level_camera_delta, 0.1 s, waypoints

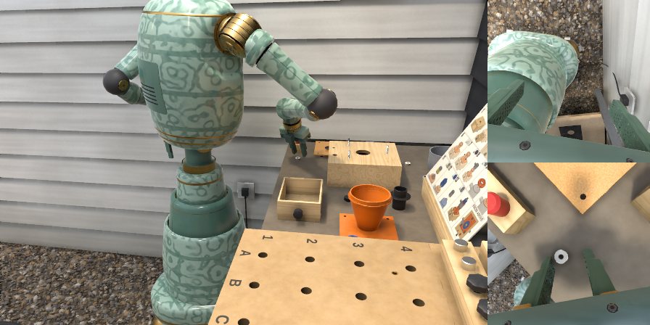R 196 635 1587, 23 94 26, 74 1 -68, 38. L -298 667 1727, 11 99 -5, 55 -1 84, 110. Base. Camera 1395, -1 39 92, 100 4 0

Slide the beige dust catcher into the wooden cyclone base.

R495500510500500500500 L500500500499500500500 B500500501
